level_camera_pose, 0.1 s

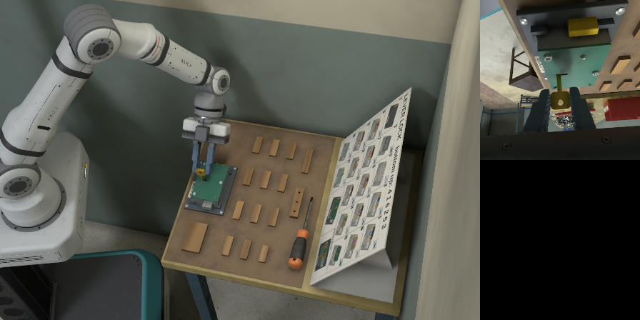R -216 1470 963, -18 71 -68, 97 0 -26, 23. Base. Camera 1544, -7 83 55, 100 8 0
R446867491482571432597500474023 B500500500

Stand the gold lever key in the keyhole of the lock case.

R446867491482571432597500474033
